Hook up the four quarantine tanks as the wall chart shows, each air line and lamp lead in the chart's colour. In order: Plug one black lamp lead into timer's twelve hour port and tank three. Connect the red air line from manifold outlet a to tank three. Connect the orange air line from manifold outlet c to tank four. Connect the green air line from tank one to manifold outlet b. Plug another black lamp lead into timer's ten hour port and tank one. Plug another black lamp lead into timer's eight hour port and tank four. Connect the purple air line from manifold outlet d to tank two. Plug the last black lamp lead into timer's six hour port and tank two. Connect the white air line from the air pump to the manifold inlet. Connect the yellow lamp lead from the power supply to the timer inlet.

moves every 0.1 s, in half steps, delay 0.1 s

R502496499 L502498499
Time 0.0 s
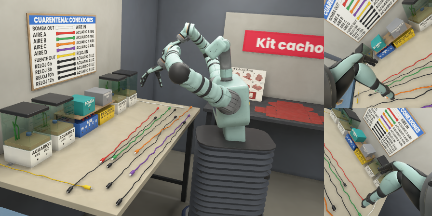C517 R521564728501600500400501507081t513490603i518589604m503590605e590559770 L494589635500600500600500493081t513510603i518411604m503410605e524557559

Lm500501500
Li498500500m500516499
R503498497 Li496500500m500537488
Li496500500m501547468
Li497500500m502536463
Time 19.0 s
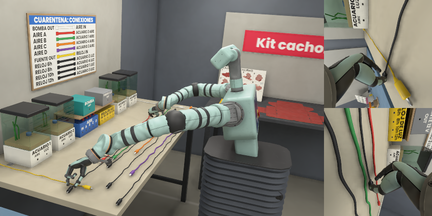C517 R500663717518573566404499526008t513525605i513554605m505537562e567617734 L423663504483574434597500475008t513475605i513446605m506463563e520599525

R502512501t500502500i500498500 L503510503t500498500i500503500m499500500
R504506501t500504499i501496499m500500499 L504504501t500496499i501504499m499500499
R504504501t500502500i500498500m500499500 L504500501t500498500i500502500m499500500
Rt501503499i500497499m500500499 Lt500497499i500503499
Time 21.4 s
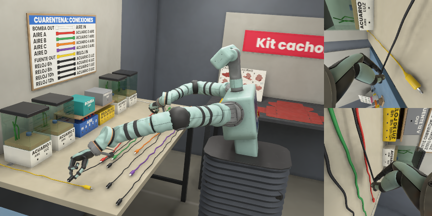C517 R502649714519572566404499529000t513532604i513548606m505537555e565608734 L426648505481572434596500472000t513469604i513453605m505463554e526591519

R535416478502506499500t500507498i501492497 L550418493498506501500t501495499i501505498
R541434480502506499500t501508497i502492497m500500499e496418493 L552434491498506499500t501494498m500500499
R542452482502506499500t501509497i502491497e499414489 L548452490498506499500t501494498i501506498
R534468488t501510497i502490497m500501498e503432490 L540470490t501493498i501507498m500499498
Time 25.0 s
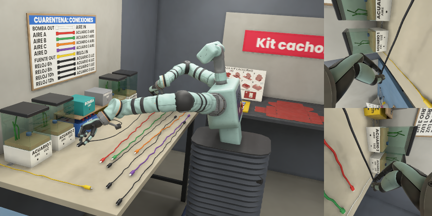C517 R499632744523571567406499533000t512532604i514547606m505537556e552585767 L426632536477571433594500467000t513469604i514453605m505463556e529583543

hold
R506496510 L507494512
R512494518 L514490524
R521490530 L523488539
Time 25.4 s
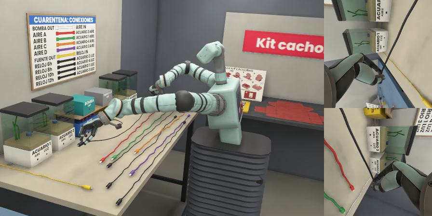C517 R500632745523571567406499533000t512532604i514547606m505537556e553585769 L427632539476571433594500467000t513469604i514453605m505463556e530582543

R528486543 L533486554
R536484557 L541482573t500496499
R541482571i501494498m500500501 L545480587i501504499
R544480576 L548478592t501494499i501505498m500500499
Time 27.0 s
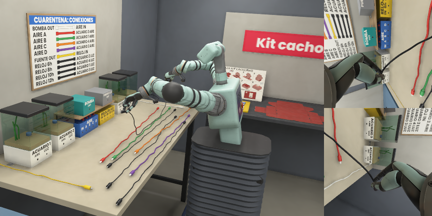C517 R521614773500571570400500501000t512532605i514547606m505538552e602582789 L464619613463571440585500447000t513467604i514454605m505462553e518577554

R477496438498468499500 L544484592502536499500
R475496439498468501500i502489496 L542484592501536498500
R472500441498468501500 L539484593501536498500
R469506444498468499500 L537484593501536498500e470486552
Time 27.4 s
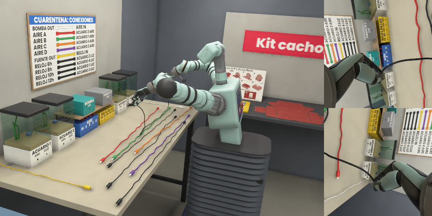C517 R513614758482572567403500474000t512532605i514547606m505538552e594584789 L473616636447571454566500425000t513467604i514454605m505462553e509574565

R466510448500468500500 L535484594502536499500e473484555
R466514449500468500500 L532488596502536499500e471492554
R465522453498468499500 L530490597502536499500e469502556
R462528463498468499500 L526494596501536498500
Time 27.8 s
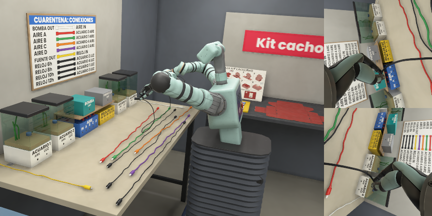C517 R505618747467572560413500451000t512532605i514547606m505538552e587588788 L480614658437572470543500410000t513467604i514454605m505462553e503571578

R460536473498468501500 L522498597501536498500
R460542481498468501500 L515508597502538499500
R461546492498468499500 L508518595502538499500
R461550498500468500500 L497532590502536499500
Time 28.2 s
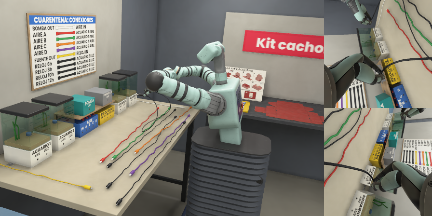C517 R495627742454573550427500432000t512532605i514547606m505538552e583596788 L483616680433573487518499402000t513467604i514454605m505462553e497575591

R461550500500468500500 L485546581502536499500
R458548501498468499500 L470560565502538499500
R457546505498468499500e486522496 L460572549502538499500
R455544507500468500500e479518492 L450574540502536499500
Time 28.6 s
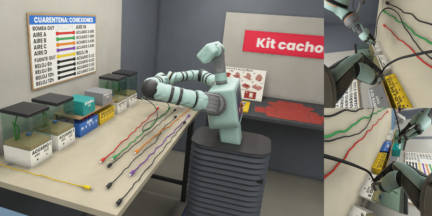C517 R485639743444574536446500416000t512532605i514547606m505538552e581602788 L477629696433574506491499400000t513467604i514454605m505462553e493589598

R453542512500468500500 L445574537502536501500
R450538518500470500500 L437568533502534501500
R447534521500472500500 L430562529501532498500
R451534520500478500500 L429552525502524501500
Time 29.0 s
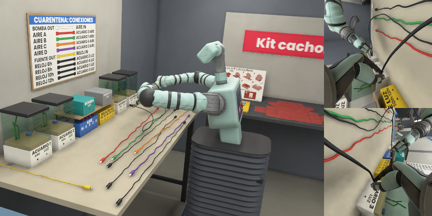C517 R473648746437575522467500406000t512532605i514547606m505538552e574607785 L463645704438575522466499406000t513467604i514454605m505462553e491598602

R456534517499484502500 L433544519504514501500
R463532513501490502500 L444540514502508501500
R473528509 L458536511
R480522505 L469530508
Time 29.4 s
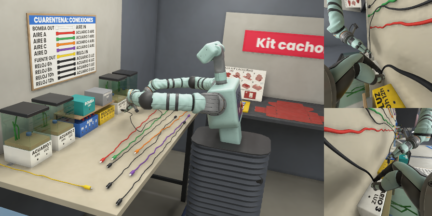C517 R464656749435574517475500403000t512532605i514547606m505538552e567615780 L451655709440575527459500409000t513467604i514454605m505462553e491605609

R486518505 L478522504501500502500
R491510504500500500500t501508497i501492497 L485516500
R494504500t501506498i501494498m500500502 L492510500t501493498i501507498
Rm500499503 Lt501496499i501504499
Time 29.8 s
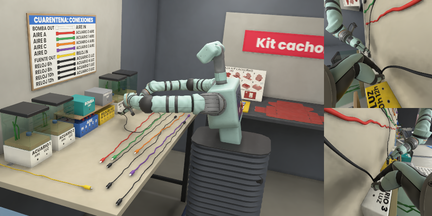C517 R461659750435575516475499403000t512532605i514547606m505538553e565618778 L447659710439575528459500409000t512467604i514454605m505462553e492609612

Rm500499503 Lt501497499i501503499m500500502
L502496499
Li500503499m500501503
hold
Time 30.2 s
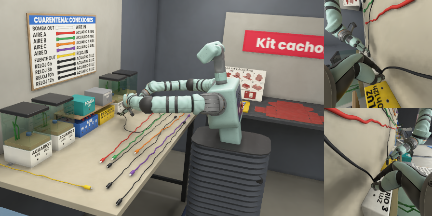C517 R461659750435575516475500403000t512532605i514547606m505537556e565618778 L447659710439574528459500409000t512468604i514453605m505463555e492610612

hold
hold
hold
R501496496 L503496497
hold
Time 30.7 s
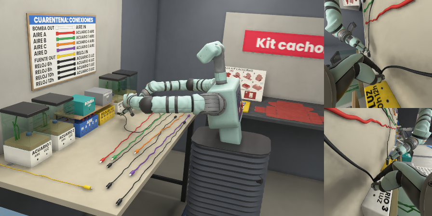C517 R461659750435574516475500403000t512532605i514547606m505537556e565618778 L447659710439574528459500409000t512468604i514453605m505463556e492610612

hold
R503496497
hold
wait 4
R497498503 L497500495
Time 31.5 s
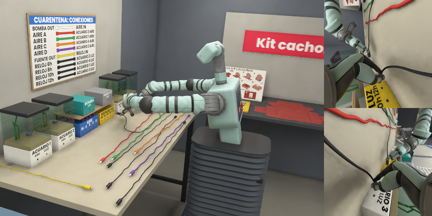C517 R461659750435574516475500403000t512532605i514547606m505537556e565618778 L446659710439574528459500409000t512468604i514453605m505463556e492610612

R491498510 L490506491
R487500511 L484508491
R485498510 L483506495
R488496507 L488500499
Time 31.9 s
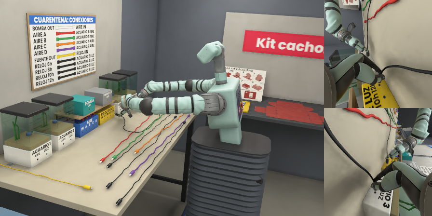C517 R458660753435575516475499403000t512532605i514547606m505537556e562619776 L443662709439575528459500409000t512468604i514453605m505463556e492613613

R493496502 L494496500
R496496499 L498496501
R497496497 L498496501500498500500
R498498493501508502500 L499494504499492498500
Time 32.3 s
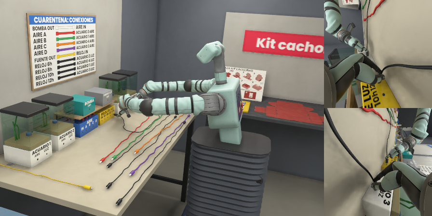C517 R456660753435575516475499403000t512532605i514547606m505537556e561620775 L441662709439575527459500409000t512468604i514453605m505463556e493614615

R496498491501516502500 L503494505499486496500e496480522
R496496491501520502500m500500501 L505492505497484495500
R496496491501520502500e494480500 L503492505497484495500
R496498491501520502500t501508498i501492498e492478498 L502494507497484495500
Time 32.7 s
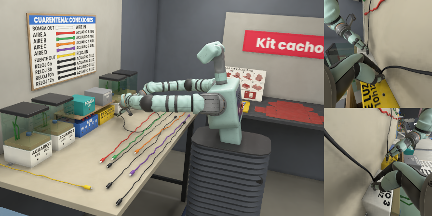C517 R455660752437573526462500408000t513532605i514547606m505537556e561616776 L441661711439577519470500405000t513468604i514453605m505463556e492608618

R496498491499518502500t501509497i501491497m500500499e490484497 L500494506497484495500
R495498495499512502500t501510497m500500498e491492495 L499494504499490496500
R496498499t501511496i501490496 L496496501
R496494501t501512496i502489496m500500498 Lt500495499i501505498
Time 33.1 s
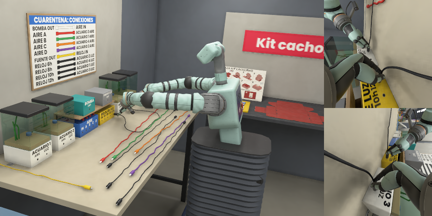C517 R455660751439573531454499411000t513532605i514546606m505537555e560613776 L441660712441579514477500403000t513468604i514453605m505463556e493606621

Rm500501498 Lm500499499
R498498501 Lt500493498i501506498
Lt500492498i501507498m500499498
Rt500513496 Lt500491497i501508497m500500498
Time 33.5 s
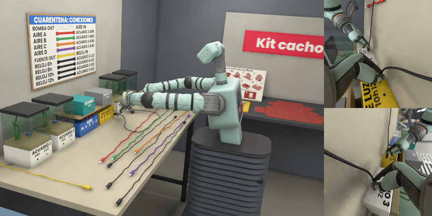C517 R455660751439573531454499411000t513532605i515546606m505538553e560614776 L441660712441579514477500403000t513468604i514454605m505462555e493606621

R495498503i500488495 L497500497t500490497i501509497m500500498
R493500504 L492502498
R491500504 L490502499
R488502507 L487502501
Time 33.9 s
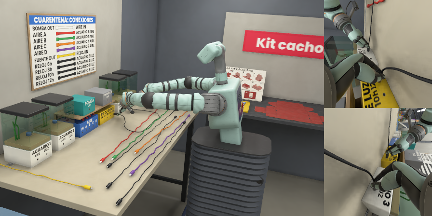C517 R454660751439573531454499411000t513531605i514546605m505538553e559614775 L440661712441579514477499403000t514467604i514456604m505462553e493607622

R485502508 L485502500
R483502510 L484502500
R481502509 L481502501
R480502511 L479504503
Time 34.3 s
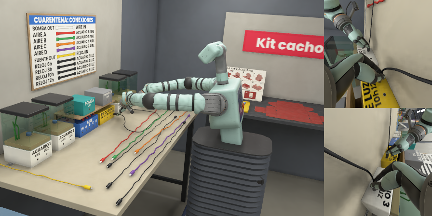C517 R454660751439573531454499411000t514531605i514545605m505538553e558615774 L440660712441579514476500403000t514468604i515458604m505462553e494608623

hold
R482504514 L479504501
hold
hold
L482504499499500502500t499490496i500504498
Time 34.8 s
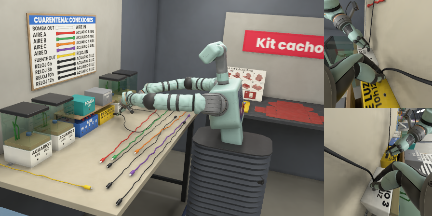C517 R454660751439573531454499411000t514531605i514545605m505538553e558615774 L440660712441580514476500403000t514468605i515459604m505462553e494609624

L484502498t499497498i499497500m500501504
L488496497501502502500t498505500i498490502m500500505
L492488498501502504500t499508500i498488502m500500508
L494478498501504504500t499508500i498487502m500500506
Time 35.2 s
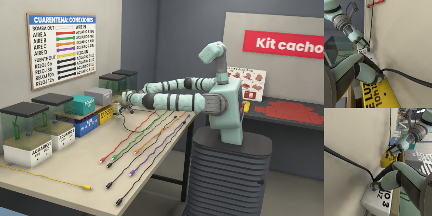C517 R453660751439573531454499411000t515531605i514545605m505538553e558615774 L440660712440579515475500403000t513470604i515456603m505463557e493607622

L499470498503506505500i497486502m500501503
R487500511 L500472500503506505500t500502500i497488502m500500501
L502474501501504504500i499496501m500500501
L502480501501504502500i500502500
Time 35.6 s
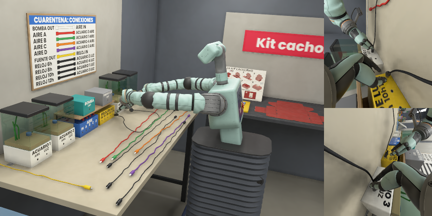C517 R453660751439573531454499411000t515530606i514544605m505538553e558615774 L440654712438576518472500404011t513476604i512442606m505463562e492605619

L500488500i501504500
L500496500t500499500
hold
hold
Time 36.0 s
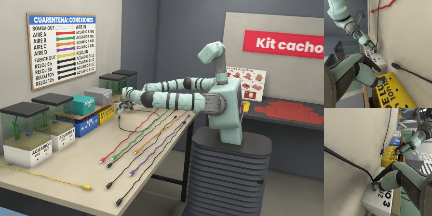C517 R453660751439573531454499411000t515530606i514544605m505538553e558615774 L441651712438576520470501404009t513476604i513445606m505463563e492604618

hold
hold
hold
hold
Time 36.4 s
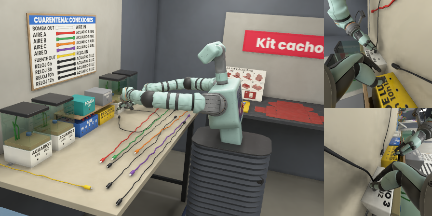C517 R453660751439573531454499411000t515530606i514544605m505538553e558615774 L441651712438576520470501404009t513475604i513445606m505463563e492604618

L496502501
L495502503
L497502503
hold
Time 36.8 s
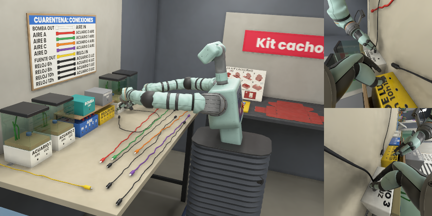C517 R453660751439573531454499411000t515530606i514544605m505538553e558615774 L440652712438576520470500404009t513475604i513445606m505463563e492605619

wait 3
R487498509
hold
hold
R490496508
hold
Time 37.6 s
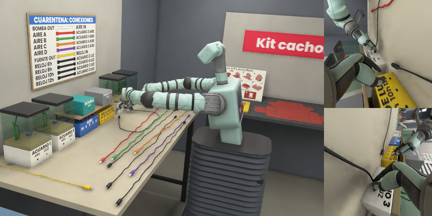C517 R453660751439573531454499411000t515530606i514544605m505538553e558615774 L440652712438576520470501404009t513475604i513445606m505463563e492605619

hold
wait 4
R488496507
hold
hold
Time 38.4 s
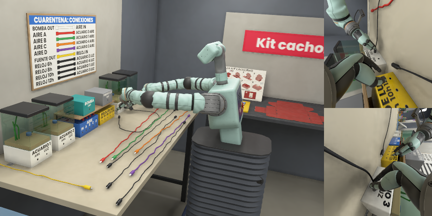C517 R453660751439573531454500411000t515530606i514544605m505538553e558615774 L440652712438576520470501404009t513475604i513445606m505463563e492605619

R488494507
hold
R488496507
hold
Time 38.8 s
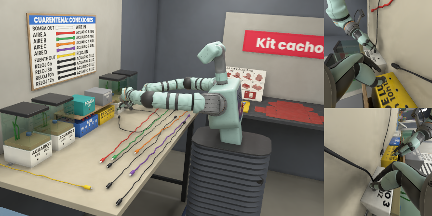C517 R453660751439573531454500411000t515529606i514544605m505538553e558615774 L440652712438576520470501404009t513475604i513445606m505463563e492605619

hold
R490496506t499515495i502492497
R494494507500498500500t498508497i500498499m500500502
R497490505500496500500t498499498i499506500m500500504
R501484502500496500500t497495499i498510501m500498507
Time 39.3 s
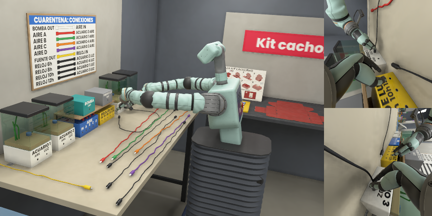C517 R453660751439573530456500410000t515529605i514545605m505538555e559615775 L440652712438576520470501404009t513475604i513445606m505463563e492605619

R502472501500494500500t497495499i498511501m500500505
R507468498501492498500t498495500i498510501
R509468496499492496500t499498500i499503500m500500502
R507470498499492498500m500500502
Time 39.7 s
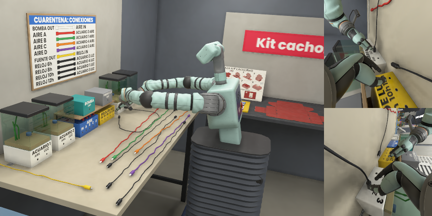C517 R453654752439575526461500408010t512524604i512555605m505537560e559612775 L439652712438576520470501404009t513475604i513445606m505463563e492604618

R504478499501494498500i500499500
R502486499501496498500m500500501
R503492497
hold
